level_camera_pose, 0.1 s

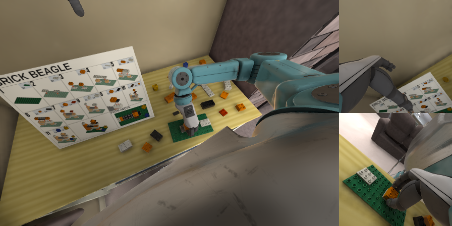R 81 466 180, 0 100 0, 33 0 -95, 26, tips 15 24 124, 23 65 125, 6 65 125. L -195 90 309, 0 100 0, 53 0 -85, 96, tips 15 12 123, 21 -106 124, 4 -106 125. Base. Camera 1218, 0 88 47, 100 0 0
R520616295500600500533500405026t500500500i500500500m500500500 L451523327500600500553500415096t500500500i500500500m500500500 B500500500

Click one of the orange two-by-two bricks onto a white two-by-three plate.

R520617295500600500533500406011t503526492i498487496m499488495
